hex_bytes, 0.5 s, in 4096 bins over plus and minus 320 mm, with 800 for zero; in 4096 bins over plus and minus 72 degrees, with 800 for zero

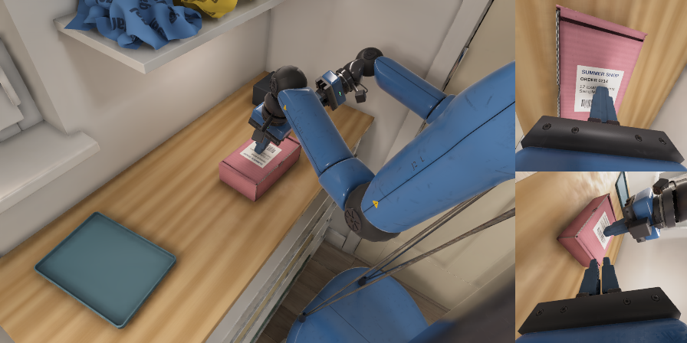R 156 548 731, -77 50 -39, -45 -86 -23, 10. L 44 597 637, -19 97 15, -77 -25 59, 0. Base. Camera 674, 4 73 68, 100 -6 0

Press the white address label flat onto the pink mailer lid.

8037FE7FB800800800E3E74780F7D2800800800FFF800800800
